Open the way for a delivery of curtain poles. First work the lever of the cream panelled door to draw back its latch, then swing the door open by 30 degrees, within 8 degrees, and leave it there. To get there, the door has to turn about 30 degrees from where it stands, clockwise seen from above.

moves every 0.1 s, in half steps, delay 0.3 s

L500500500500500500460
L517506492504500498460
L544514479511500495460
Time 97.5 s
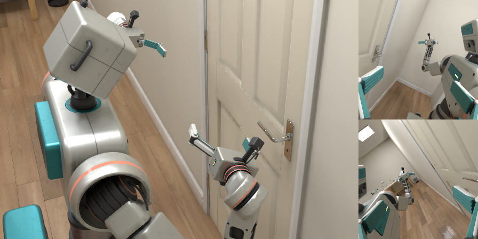C535 R518706529484507598590541512144e510784457 L462718666545507411413479455144e404789700

L574526465519500492460
L596534456527500489460
L609538451531498486460e540476515
L615540448535498486460e548472516
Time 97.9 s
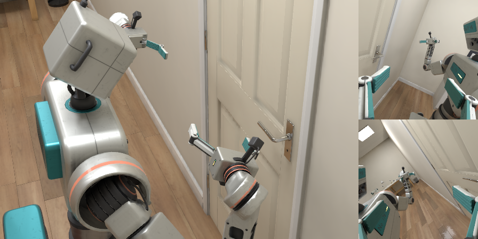C535 R518706529484507598590541512144e510784457 L466719664545509411413482454111e405788700

L616540446538498483460e554468516
L617542448540498481485e556464516
L615542448542496481500e560462513
L615542448542496481500
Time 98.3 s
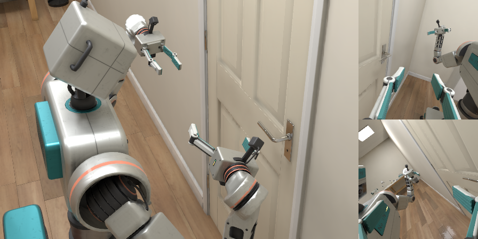C535 R518706529484507598590541512144e510784457 L484725655546522414412497453063e411784703

L614542446542496481500
L614542446542498481500
L614544446542498481500
L614544446542498481500e580470482
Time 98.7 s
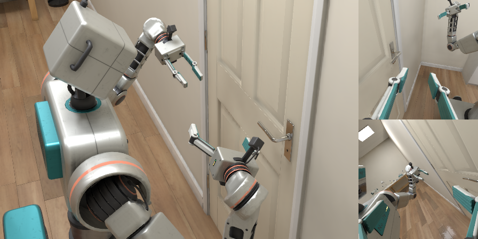C535 R518706529484507598590541512144e510784457 L503732646549537421413518454050e421778705

L614546446540496481500e582476474
L612546444538496481500e581478468
L612548442536498482500e578480465
L610550441534498484500e576484459
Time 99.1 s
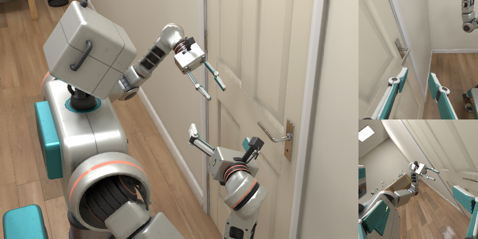C535 R518706529484507598590541512144e510784457 L523740637554550432416538461050e434771704

L604554441527498487500e571494453
L596558440517498492500e562506446
L582558444509498495500
L568554448
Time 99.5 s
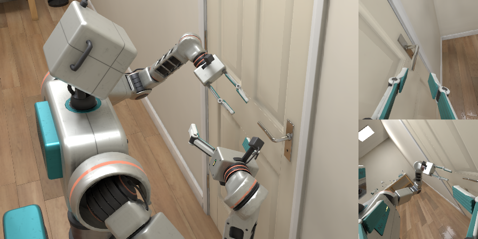C535 R518706529484507598590541512144e510784457 L542748627559557443420553470050e448767699

L553544457
L540536467
L526524479
L513514488
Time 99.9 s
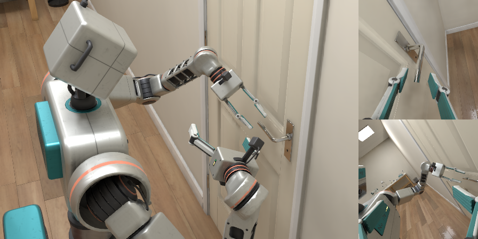C535 R518706529484507598590541512144e510784457 L555758618561559447422556473050e457768690

hold
hold
hold
L500500500500500500460
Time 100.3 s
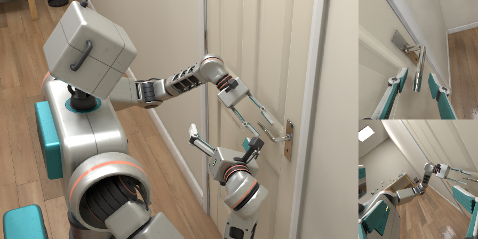C535 R518706529484507598590541512144e510784457 L560762615561559447422557473050e460770686

L500500500500500500460
L500500500500500500460
L500500500500500500470
hold
hold
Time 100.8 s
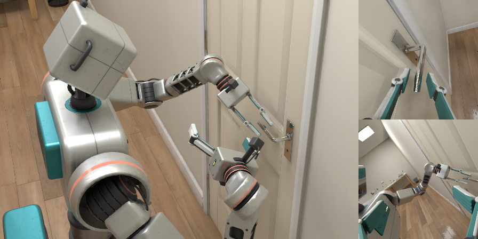C535 R518706529484507598590541512144e510784457 L560762614561559447422557473029e460770686

L500502500498500498500
L500508500490500497500
L500516498479500492500
L502524496469500490500
L501530494462500486500e447594462
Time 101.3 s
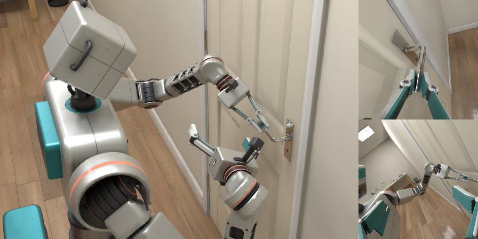C535 R518706529484507598590541512144e510784457 L560762614561559447422557473014e460771686

L503532492458500485500e444598450
L503534488456498485500e443594440
L504534485456498487500e446586434
L504532483456498487500
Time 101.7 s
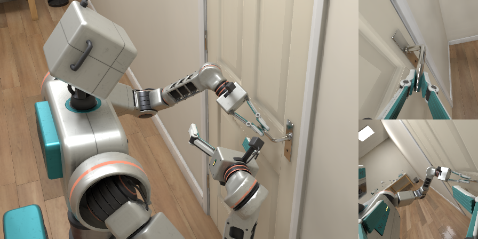C535 R518706529484507598590541512144e510784457 L560765614564546438425556464014e453782683

L506530481458498489500
L506526481461498491500
L500520484469498494500
L494514485477500497500
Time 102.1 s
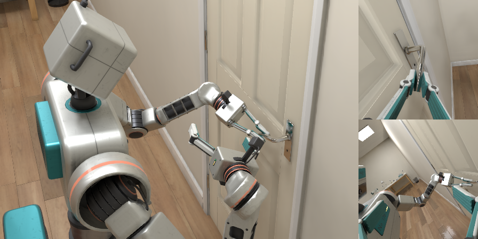C535 R518706529484507598590541512144e510783457 L560771612567522429431552450014e444797672

L480508486488502499500
L466502486494504503500
L446498486502508504500
L430494486509510507500
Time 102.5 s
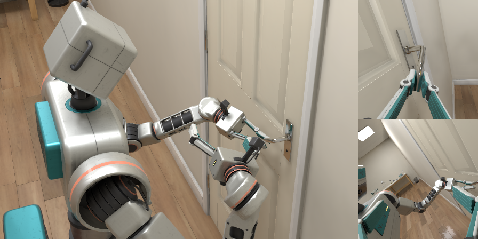C535 R518706529484507598590541512144e510783457 L561775610568503426434546441014e438805662

L410488488519514508500e464490555
L396482492527516511500e466478572
L385478496533518510500e470466584
L379474498537520510500e475454592
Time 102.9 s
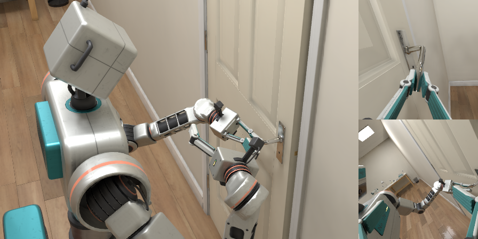C535 R518706529484507598590541512144e510784457 L553775608564504423431546445014e434806665

L377472500539520507500
L378472504539520505500
L376472507539520503500
L378472508539520503500
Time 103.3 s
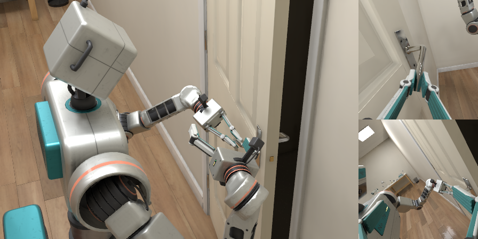C535 R518706529484507598590541512144e510784457 L535771608555522419423552462014e429800679

L380476510534520502500e482436567
L387480511528518501500
L395486512520516500500
L405490513516514500500
